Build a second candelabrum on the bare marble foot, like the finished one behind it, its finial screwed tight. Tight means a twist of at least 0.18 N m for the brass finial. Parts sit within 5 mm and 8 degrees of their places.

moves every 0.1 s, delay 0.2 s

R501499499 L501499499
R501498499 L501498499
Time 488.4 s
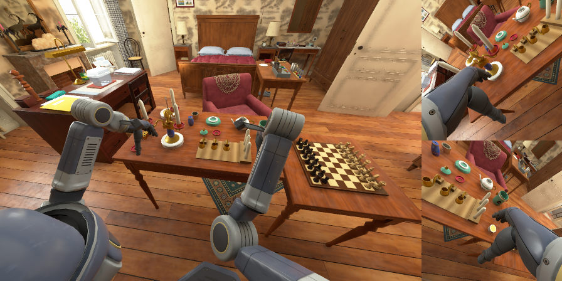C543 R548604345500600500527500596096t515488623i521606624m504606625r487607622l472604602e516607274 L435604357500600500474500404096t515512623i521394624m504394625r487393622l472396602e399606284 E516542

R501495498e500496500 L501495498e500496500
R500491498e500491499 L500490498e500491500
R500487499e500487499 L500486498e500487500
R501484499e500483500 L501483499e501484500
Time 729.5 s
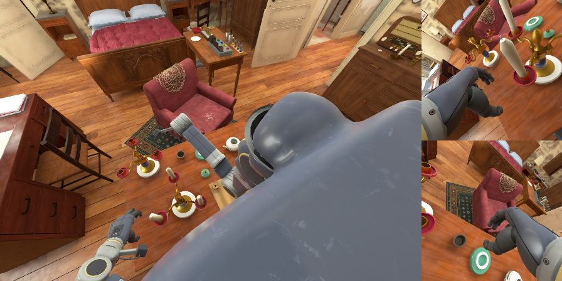C558 R465660358500600500466500594034t515522624i524572625m506571625r490540566l479539560e528635282 L427670251500600500525500403065t515494624i524413626m506413625r490460566l478461560e498621189 E455557

R551504494500514500500
R551504494500514499500
R551505494500514499500
R551505493500514500500
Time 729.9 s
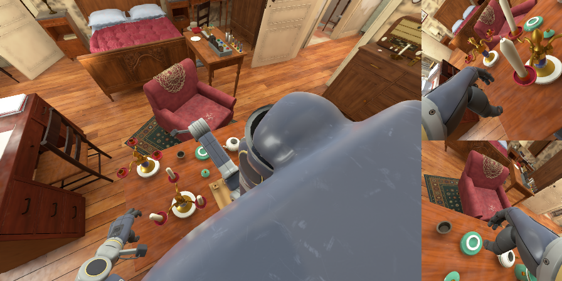C558 R487662356500600500488500599034t515522624i524572625m506571625r490540566l479539560e534635269 L427670252500600500525500403065t515494624i524413626m506413625r490460566l478461560e497621189 E455557

R550505492499514500500
R550505491497514501500
R551506491497514501500
R550506490497514501500
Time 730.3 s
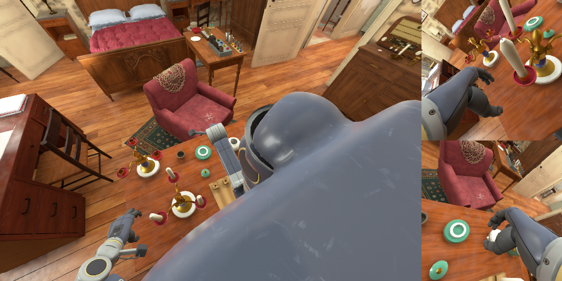C558 R510664353498600498510502600034t515522624i524572625m506571625r490540566l479539560e537632257 L427670252500600500525500403065t515494624i524413626m506413625r490460566l478461560e497621189 E455557

R549507490496514501500
R550507489496514500500
R550507488497514500500
R549508488497515500500
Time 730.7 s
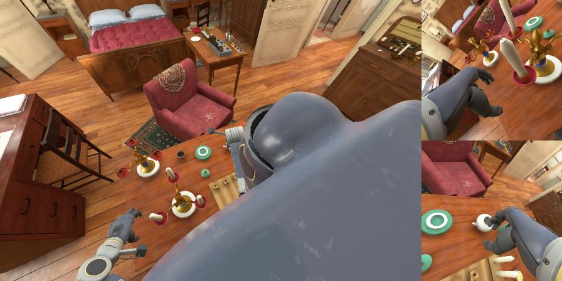C558 R532668348496600493531508595034t515522624i524572625m506571625r490540566l479539560e535630250 L427670252500600500525500403065t515494624i524413626m506413625r490460566l478461560e497621189 E455557

R548510487496514500500
R547510486496514500500
R542511487496513500500
R536512489497511500500
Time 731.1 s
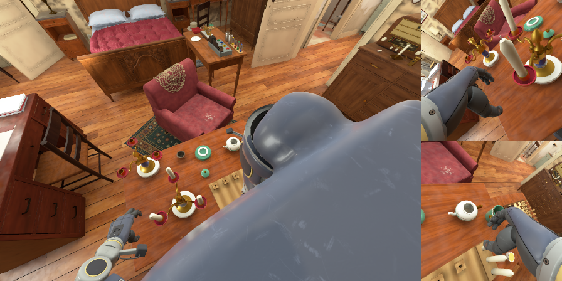C558 R554672342493599489551513585034t515522624i524572625m506571625r490540566l479539560e531630249 L427670252500600500525500403065t515494624i524413626m506413625r490460566l478461560e497621189 E455557

R528512491497508500500
R520512493496507500500
R511512496497504500500
R505511498498502500500
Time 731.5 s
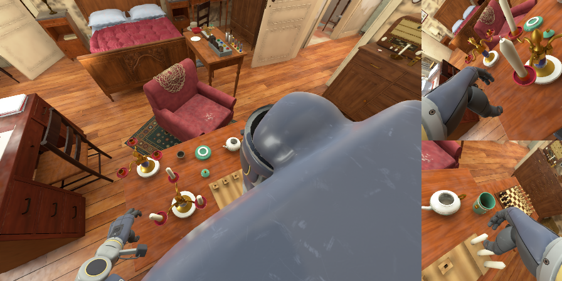C558 R566677338491598484562518576034t515522624i524572625m506571625r490540566l479539560e529631253 L427670252500600500525500403065t515494624i524413626m506413625r490460566l478461560e497621189 E455557

R501506499498501500500
hold
hold
hold
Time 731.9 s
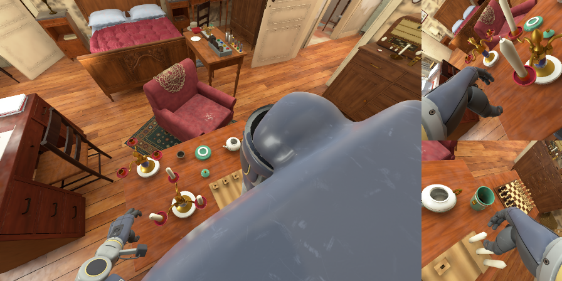C558 R568680338490598482564520574034t515522624i524572625m506571625r490540566l479539560e528632254 L427670252500600500525500403065t515494624i524413626m506413625r490460566l478461560e497621189 E455557

hold
hold
hold
R499500499
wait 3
R499507498
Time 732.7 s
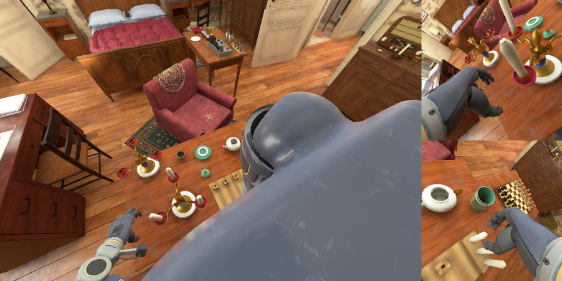C558 R567680338490598482564520575034t515522624i524572625m506571625r490540566l479539560e529632254 L427670252500600500525500403065t515494624i524413626m506413625r490460566l478461560e497621189 E455557

R498515497
R497521495500500499500
R497524495
R498524495e497499496
